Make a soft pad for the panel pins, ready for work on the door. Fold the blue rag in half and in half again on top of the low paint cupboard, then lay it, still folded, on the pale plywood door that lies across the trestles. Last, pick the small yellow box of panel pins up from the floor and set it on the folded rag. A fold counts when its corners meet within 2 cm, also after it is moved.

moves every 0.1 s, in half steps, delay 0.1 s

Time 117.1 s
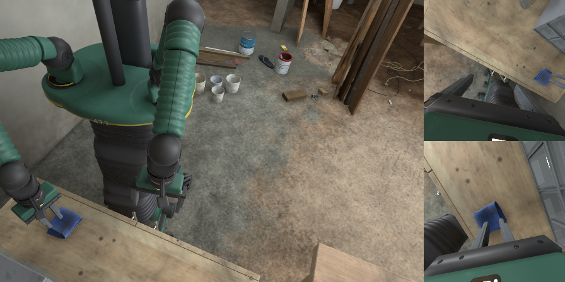C550 R388725348502600502442503419027e352614402 L472690346486599501401486510110e488583413

R496486511500536497500e494488508
R495492507500536494500
R494496505500536494500
R494496505500538494500
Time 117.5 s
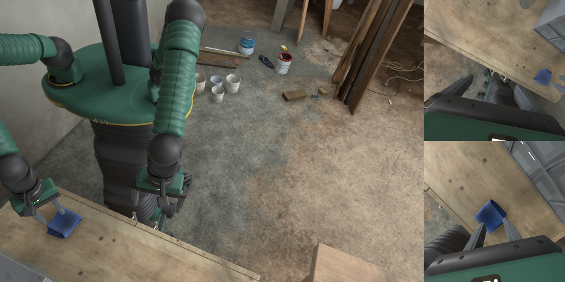C550 R388722350503600500420503440046e352609405 L472690345486599501401486510110e488583413

R495496507502538493500
R497496508502536493500
R495496507502536496500
R495496507502536496500
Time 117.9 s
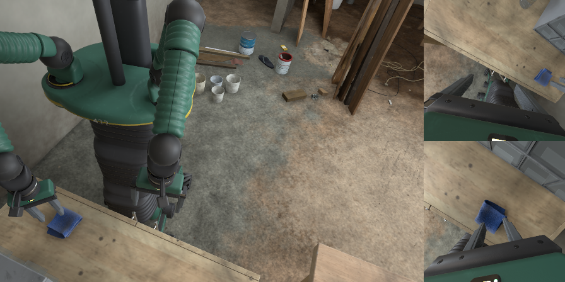C550 R387722351507600500408506461046e351607406 L472690346486599501401486510110e488583413

R497496505500536494500
R495496507502536493500
R494496505502536493500
R494496505500536494500
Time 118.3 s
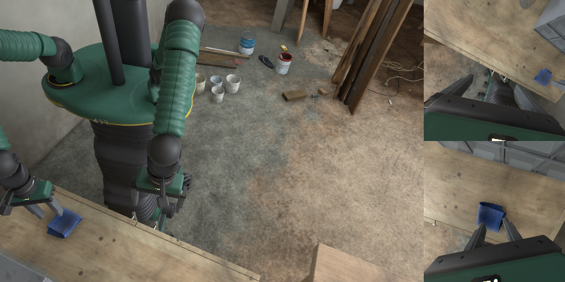C550 R386722352511599498401511490046e351605408 L472690346486599501401486510110e488583413

R494496505500538494500e494494508
R495496507500538494500
R494496505500536494500
R495496507500536494500
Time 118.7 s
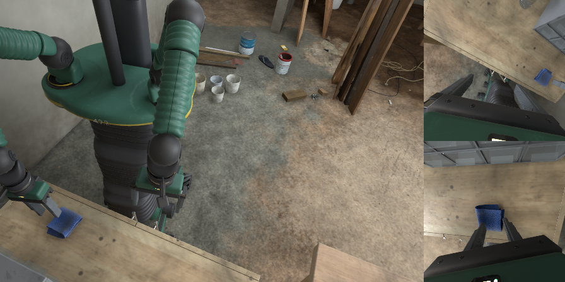C550 R385721352514599495403515518046e350603410 L472690346486599501401486510110e488583413

R497496505500536494500
R498496504502530496500
R497496503502522496500
R497496503500512497500
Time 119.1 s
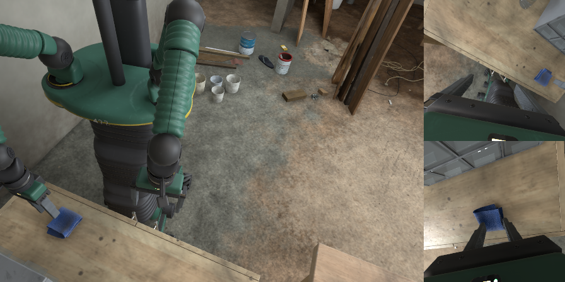C550 R385721353516598492410518540046e351601411 L472690346486599501401486510110e488583413

hold
hold
hold
R500498500500492500490
R502500499500482500500
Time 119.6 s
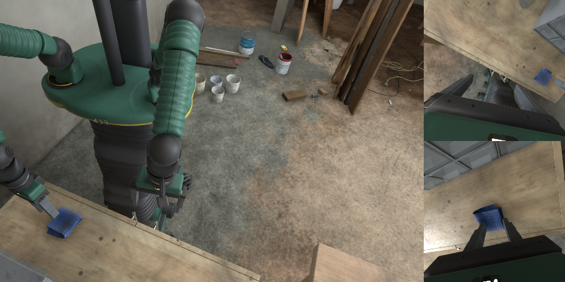C550 R384721353517598492412519544046e351600412 L472690346486599501401486510110e488583413

R500502497500472500500
R500504494500466500500
R499504496500464500500
R500504494500464497500
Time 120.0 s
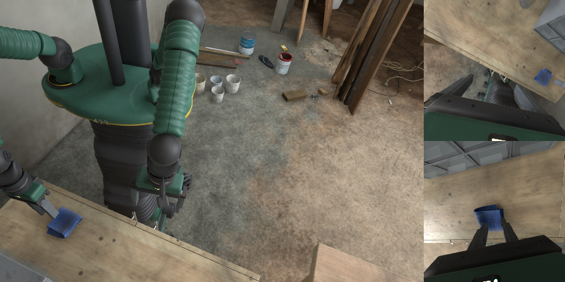C550 R384722352518598495405518527036e349604410 L472690346486599501401486510110e488583413

R500502494499462498500
R500502494500462500500
R500504497500464500500e487532485
R502504496500464500500
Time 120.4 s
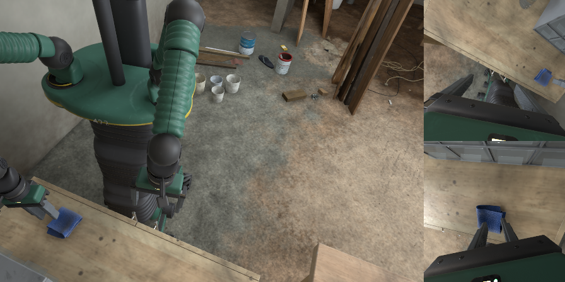C550 R385723351519598500402519503036e346609407 L472690346486599501401486510110e488583413

R500504494499464498500
R500504494499464498500
R499504496500464500500
R500502494500464500500
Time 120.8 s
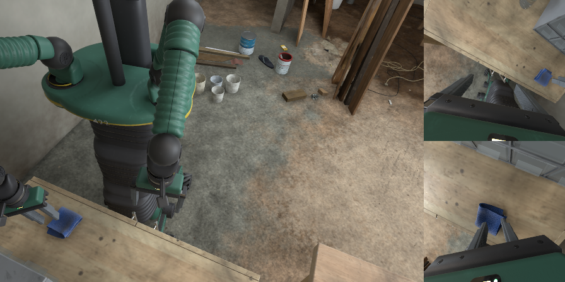C550 R385725349519598506406520473036e344615405 L472690346486599501401486510110e488583413

R500502494500464500500
R499504496500464500500
R499504496500464500500
R500504494500464500500
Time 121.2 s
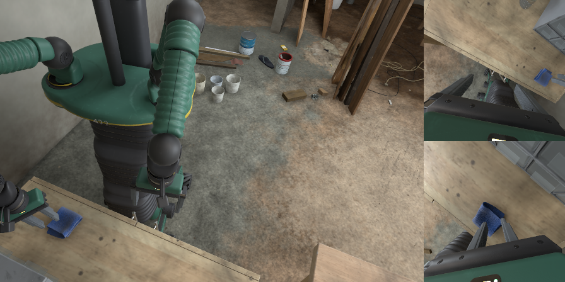C550 R385726347517598511416520449036e345620402 L472690345486599501401486510110e488583413

R500502494499464498500
R499504496499464498500
R498504494500462500500
R500502494500464500500
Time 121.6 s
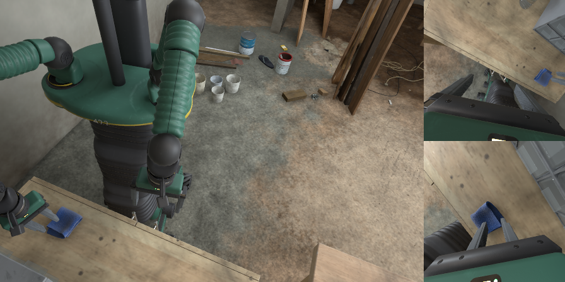C550 R385727346514598515433521429036e346624399 L472690345486599501401486510110e488583413

R499502496500470500500e506526489
R497502497500478500500
R499500498500488500500
hold
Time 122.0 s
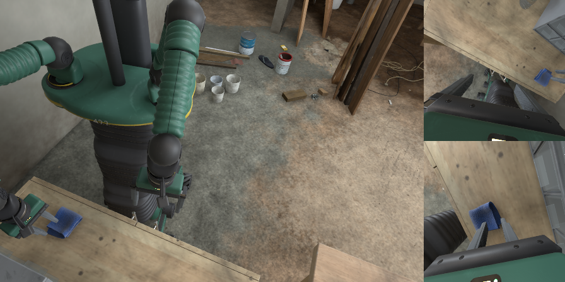C550 R385728344511598518451521416036e348629397 L472690345486599501401486510110e488583413

R500496503
hold
hold
R498504501
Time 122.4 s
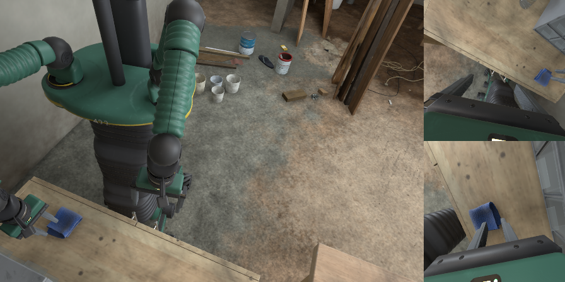C550 R385728344510598519452521415036e348629397 L472690346486599501401486510110e488583413

R498512501
R500518503
R500522503
R498524501
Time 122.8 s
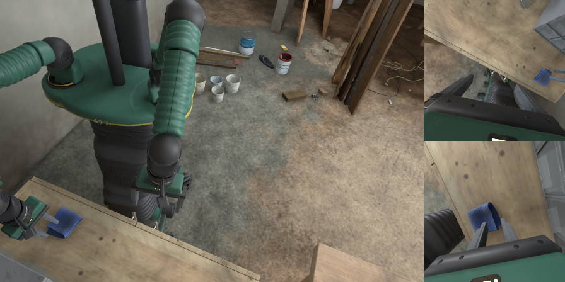C550 R385731344510598519452521415036e348631396 L472690346486599501401486510110e488583413

R498522501
R498520501
R498514501
R498506501
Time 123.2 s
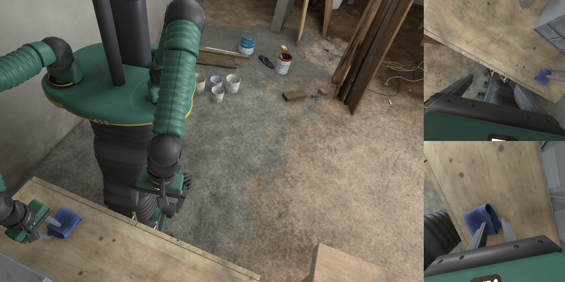C550 R385736344510598519452521415036e349634395 L472690345486599501401486510110e488583413

hold
hold
hold
R500498506
R501498507498500501495
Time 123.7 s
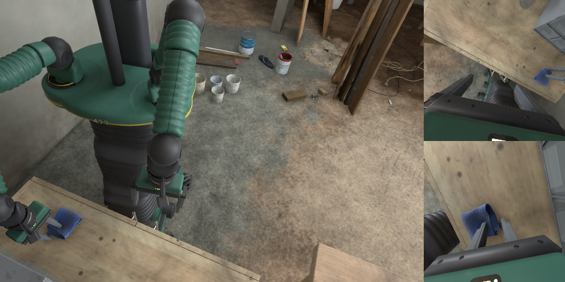C550 R385737344510598519452521415036e349635395 L472690346486599501401486510110e488583413

R502496509496500501500
R502496509494500502495
R501496507494500502500
R502496506494500502494
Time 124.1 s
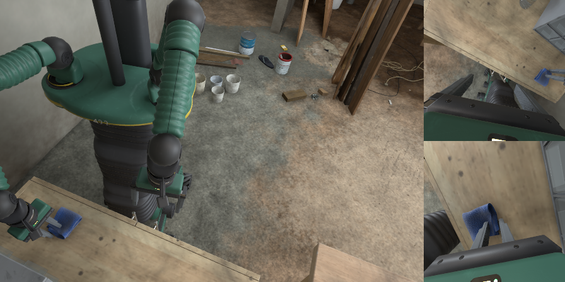C550 R385737345510598517452519414026e349632396 L472690345486599501401486510110e488583413

R502496506494500502500
R501496507496500501495
R501498507498500501500
R501498507498500501496
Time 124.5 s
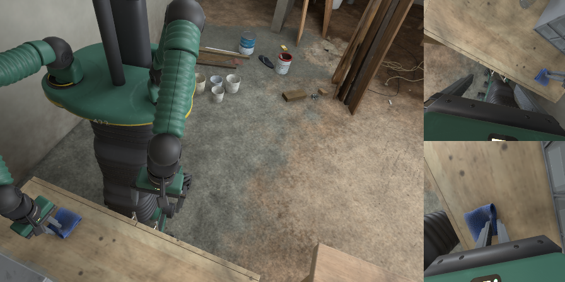C550 R386737346508599513452515414015e348629397 L472690346486599501401486510110e488583413

R502498506
R502498506
R501498504
R500498503500500500494
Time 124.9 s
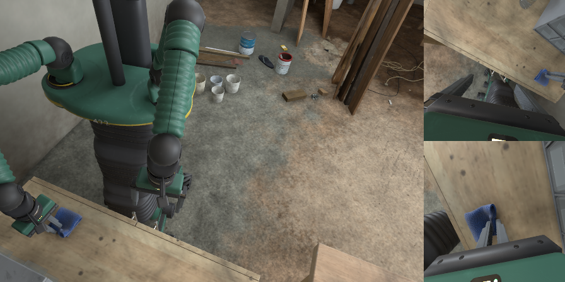C550 R386737347507599512452514414012e348628397 L472690346486599501401486510110e488583413

R500498503500500500494
hold
hold
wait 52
R500488506502500499500
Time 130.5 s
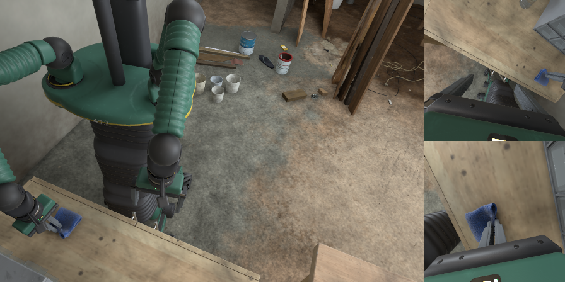C550 R387737347507599512452514414006e349628397 L472690346486599501401486510110e488583413

R502478511
R506466519503498497500
R508460525503496497500
R511460531498496501500
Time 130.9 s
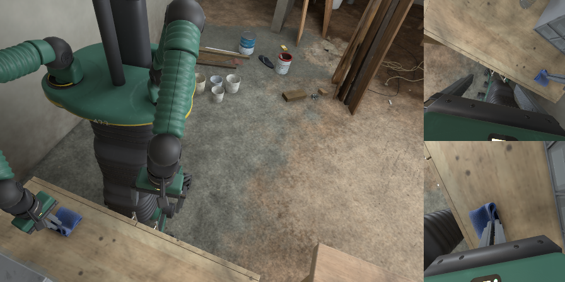C550 R387733349508599514452516414006e348626398 L472690345486599501401486510110e488583413

R515464535491494505500
R517470541485494507500e503446524
R517478544482494510500
R518486545479496510500
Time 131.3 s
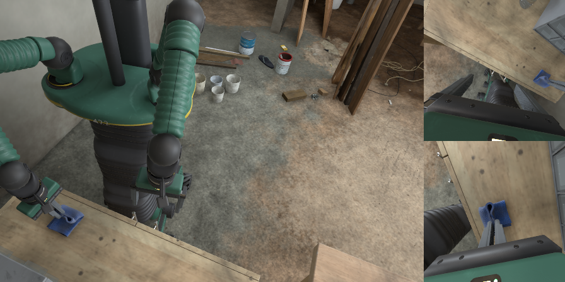C550 R390726356504600508455509411006e348615403 L472690345486599501401486510110e488583413

R519494547478496511500
R518502545474496512500
R517510544474496512490
R517516544474496512500
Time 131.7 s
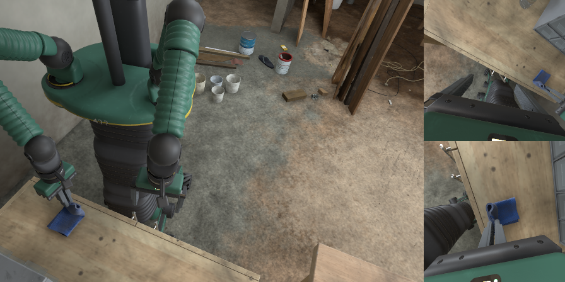C550 R394725364497600494458493410006e356602409 L472690346487599501401486510110e488583413

R516520539475496511500
R513520534477498510500
R510522526478498508500
R507522523478498508500
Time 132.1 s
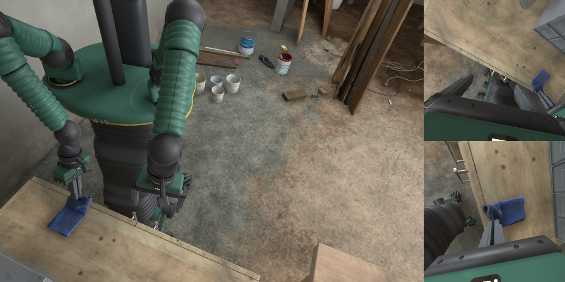C550 R398730373489596473462471412004e373596412 L472690346486599501401486510110e488583413

R507522520481498509500
R506520516482500507500
R505516515485500505510
R503508513490500504509
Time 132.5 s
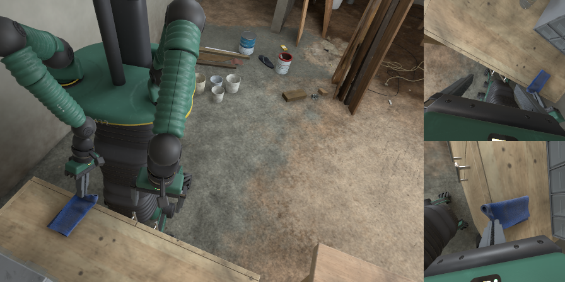C550 R399734377484591462466459416004e381601407 L472690346486599501401486510110e488583413

R502504511496500501519
R502504511
R503504513500500500516
R503504513
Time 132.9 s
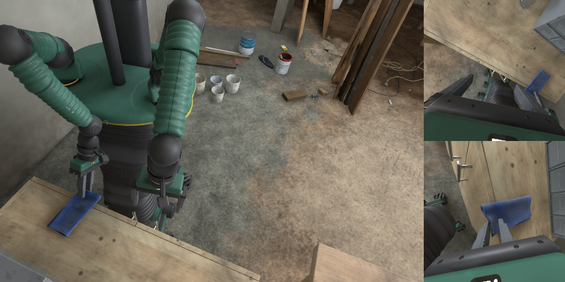C550 R400737379482588457466453418023e383604405 L472690346486599501401486510110e488583413

R503504513500500500511
R502502511
R502500509
hold
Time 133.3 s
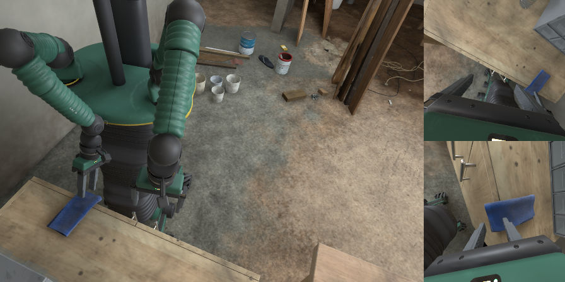C550 R401738381482588457466453418046e384605405 L472690345486599501401486510110e488583413

hold
hold
R500486506
R501474507499500498490
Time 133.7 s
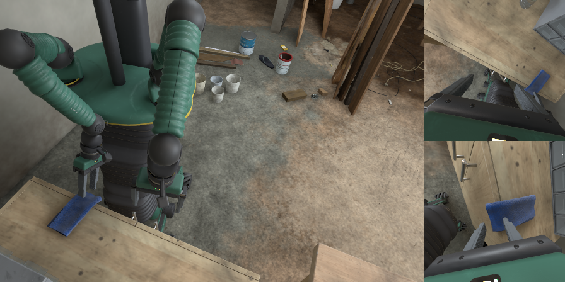C550 R401738382482588457466453418046e385605404 L472690345486599501401486510110e488583413

R500464506500506497500
R495462504502512496500
R493470498503522492500
R489482494505528488500
